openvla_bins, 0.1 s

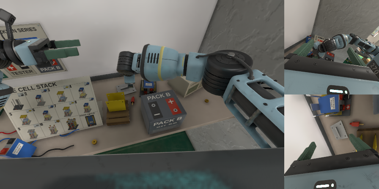R -63 -102 651, -3 7 100, 7 100 -6, 110. L -208 -147 366, 93 -22 28, 36 53 -77, 110. Base. Camera 634, 0 -66 -75

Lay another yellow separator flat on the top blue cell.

124 131 124 130 128 143 255 128 128 128 128 128 128 255 128 128 128
